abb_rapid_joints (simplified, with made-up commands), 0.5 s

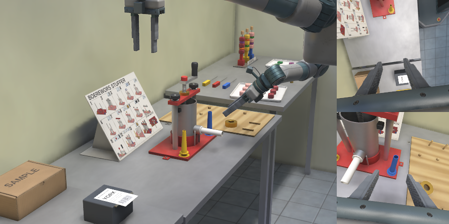R joints 16 38 -69 129 -17 -84 -110, 473 -151 131, 73 1 -68, 6 -100 4, 74. L joints 120 53 -115 99 -73 87 -51, 598 370 493, 0 0 -100, -100 3 0, 57. Torso joints 884. Camera -260 1982 884, 41 -85 -32, -90 -43 0
T_ROB_R: MoveAbsJ [15.9,37.8,-68.8,129.3,-17.2,-83.7,-109.6], v10, fine, tool0;
T_ROB_R: g_MoveTo 73.7;
T_ROB_L: MoveAbsJ [120.2,53.5,-115.1,98.6,-72.9,87.0,-50.8], v10, fine, tool0;
T_ROB_L: g_MoveTo 56.7;
Set_torso [884.0];

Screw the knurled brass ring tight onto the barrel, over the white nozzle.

T_ROB_R: MoveAbsJ [29.1,49.8,-60.8,124.5,28.1,-81.2,-121.6], v200, fine, tool0;
T_ROB_L: MoveAbsJ [120.3,53.5,-115.1,98.7,-72.9,87.0,-50.7], v10, fine, tool0;
